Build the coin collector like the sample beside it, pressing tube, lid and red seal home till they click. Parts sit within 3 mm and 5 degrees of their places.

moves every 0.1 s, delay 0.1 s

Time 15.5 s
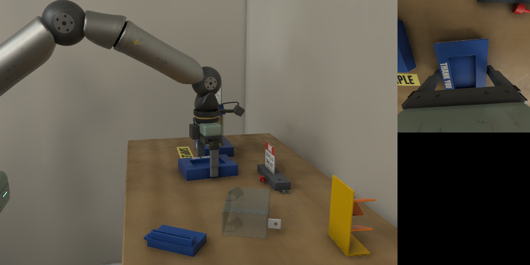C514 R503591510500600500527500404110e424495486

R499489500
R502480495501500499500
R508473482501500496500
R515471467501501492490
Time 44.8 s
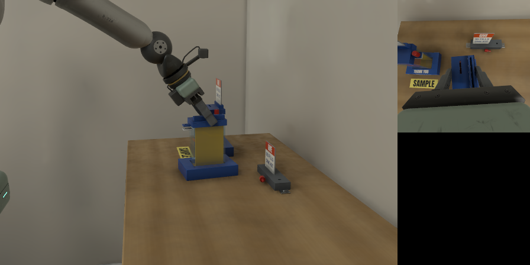C514 R506558510556582516527500404056e397470475

R500505500
R500506500
R500509500
R500511500
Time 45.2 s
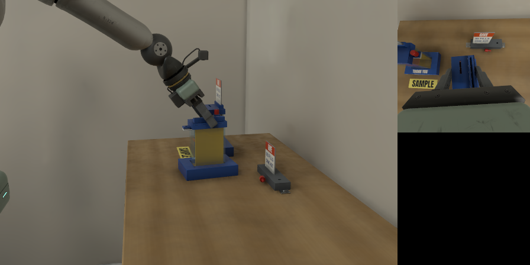C514 R506559510556581516527500404056e397470475

R500513500
R500515500
R500517500
R500519500
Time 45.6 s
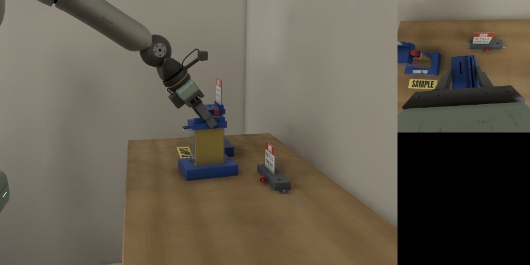C514 R506559510557581516527500404056e397470476

R500521500
R502501500500500500500
R501501500500500502500
hold
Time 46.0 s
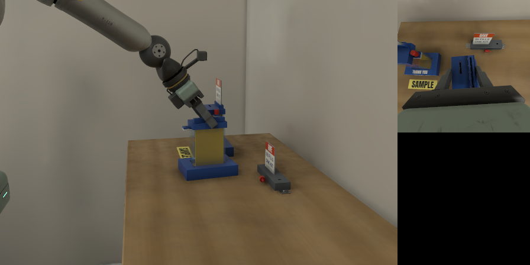C514 R506559510557580516527500404056e396470475

R500502500
hold
hold
R500502500500500502515
R500502500499500503500
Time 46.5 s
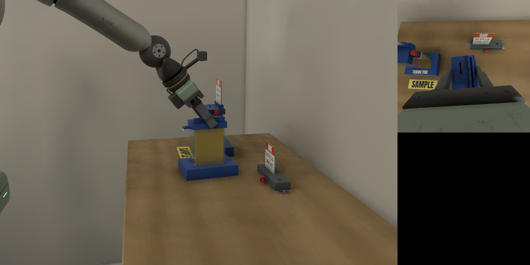C514 R506559510557580516527500404058e396470475

hold
R500500500500500501500
hold
R496496499
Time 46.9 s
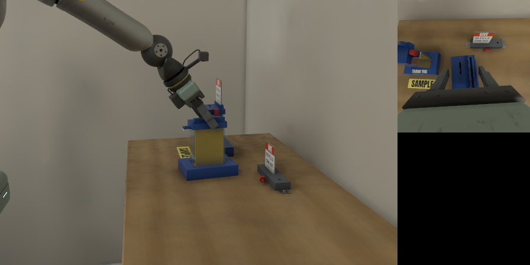C514 R506560510556582515527500404071e397470475

R492489498
R489474495
R489459493500501501495
R496450489500501502500
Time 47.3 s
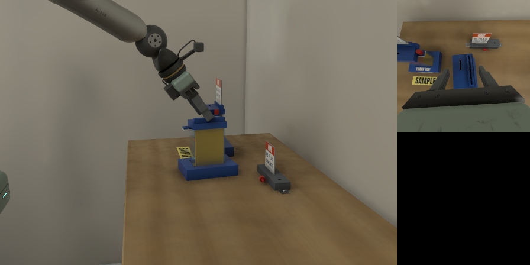C514 R502551509556582515526500404071e392467474

R507448485499502504490
R518461480499502505500
R527481479499503505489
R533508478499504506500
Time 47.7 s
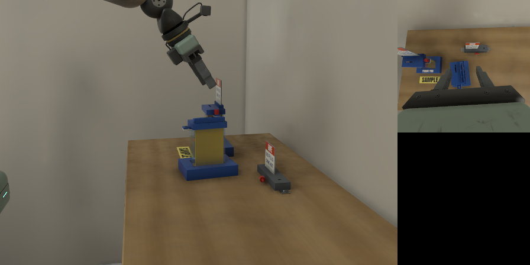C514 R508532500550586512522501403048e392467471

R534531480499503505500
R530545483499502504500
R526551486499502503500
R523554489499502503500
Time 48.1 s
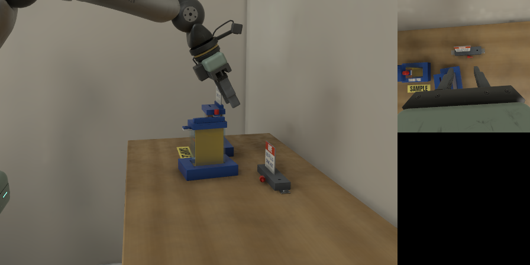C514 R522549493544589509519501402048e409478470

R520556490499502502500
R517553492499502501500
R514550495500501501500
R510540497500500501500
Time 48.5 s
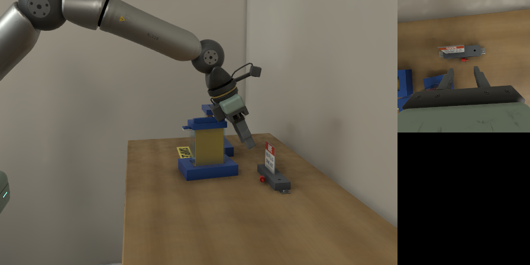C514 R530573489542591507516500401048e421490471

R507526498
R503512500
R501505500
R500501500500501500500
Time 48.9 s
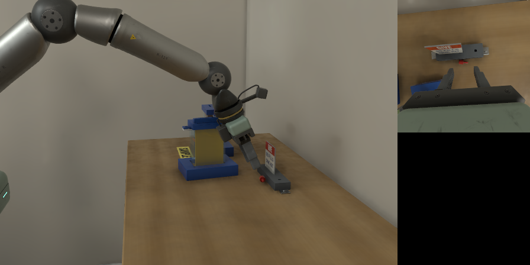C514 R532581489541591507517500401048e425494471

hold
hold
R502501500500500503500
R505504501499499507500
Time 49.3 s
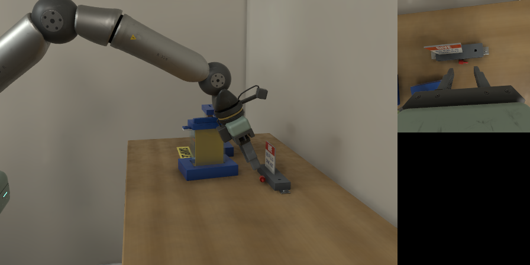C514 R532581489540592507516500401048e426495471

R508510501499499508500
R508515502499500507494
R508518502499500504500
R507519502
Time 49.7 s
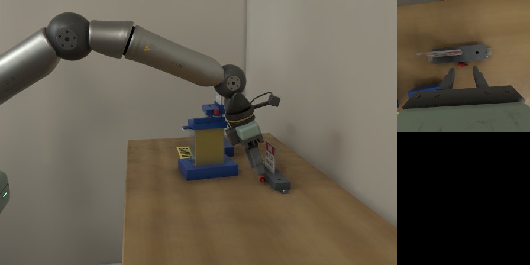C514 R535585489530595505516500401042e431502472

R505515501
R503510500
R502505500
hold
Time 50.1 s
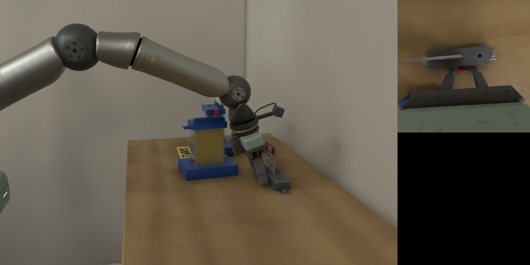C514 R537591490530595505516500401042e434508473

hold
R500500500500500500483
hold
hold
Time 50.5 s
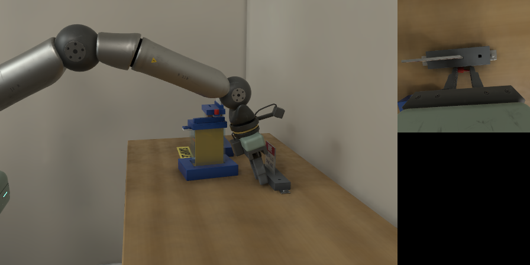C514 R537592490530595505516500401029e434509473

hold
R500500500500500500496
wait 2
R494494499
R486488497500499500500
R476483488500495500500
R469483478500489501500
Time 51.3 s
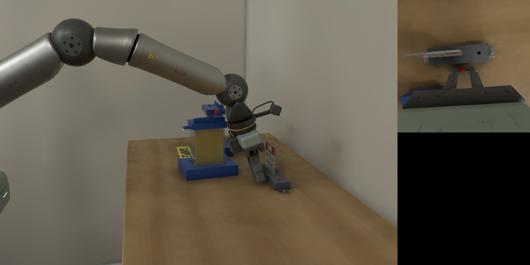C514 R533588489530595506518500402029e429500471

R464488467500482501500
R463496461500477500500
R468504462501477500500
R474510467501481500500
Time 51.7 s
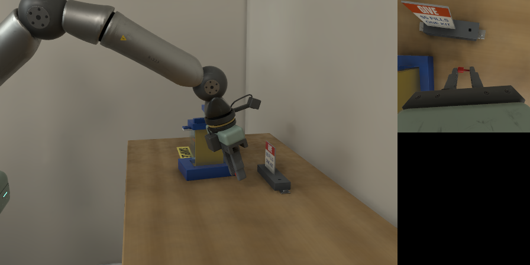C514 R518584473528595514545499411029e420489454

R484513478500487500500
R492512489500493500500
R497508497
hold
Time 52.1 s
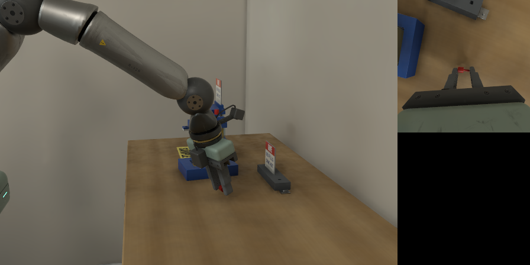C514 R511590465525595519560500420029e418489446

hold
hold
R500502499
R500504499
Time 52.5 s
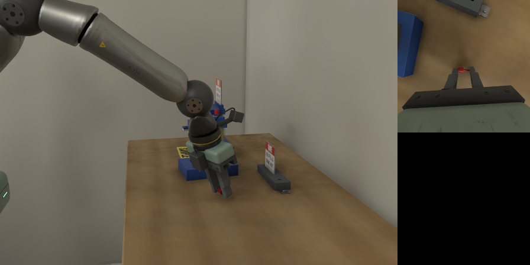C514 R511590465525595519560500420029e418489446

R500505499499500501500
R500505500
hold
hold
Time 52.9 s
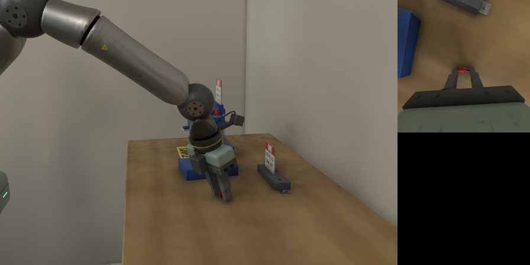C514 R511592465524595518560500420029e419490447

hold
R500500500500500500510
R500500500500500500509
hold
hold
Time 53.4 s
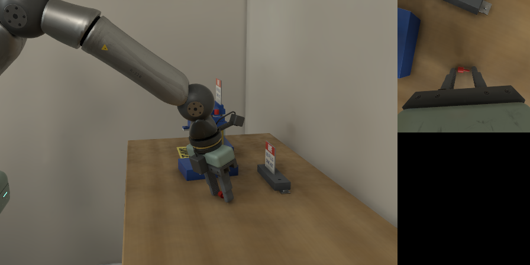C514 R511592465524595518560500420038e419490447

R498496499500500500497
R496488498
R495481497497496499500
R495479499493489499500
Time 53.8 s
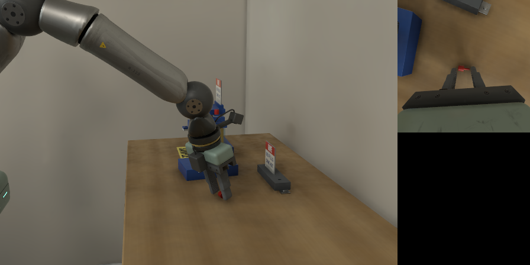C514 R510589465524595518560500420035e418489447

R496481502488479500500
R498485505483471500500
R499490507481466501500
R499493508481464502500
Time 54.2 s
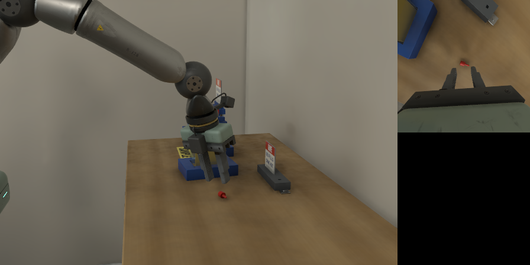C514 R509580466521598506584485448035e415485452

R500495508481464504500
R501496508481465506500
R501498507482466508500e510508510
R501500507483467509500
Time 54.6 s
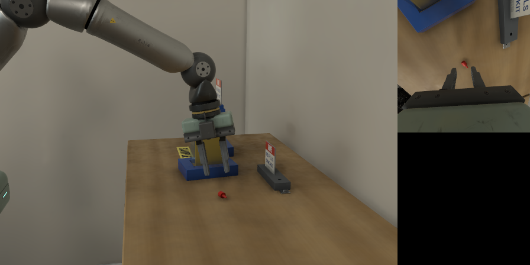C514 R509578469517598489599483498035e417486457

R501502506487472508500
R501505503491481506500
R501504500495490503500
hold
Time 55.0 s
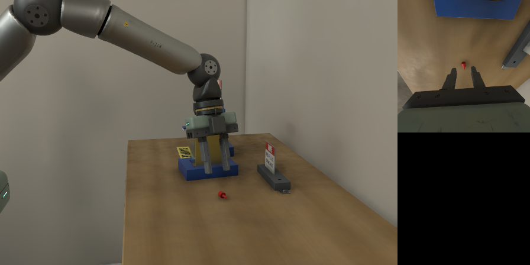C514 R509580471513596475591499543035e422490461

hold
hold
hold
R500505499
R501511497
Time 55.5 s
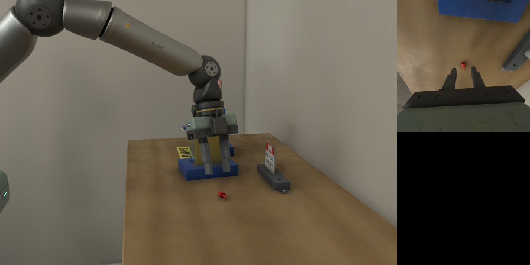C514 R509580471513596474590500544035e422490461

R502517495
R502520494500501500491
R502519495
R502516496
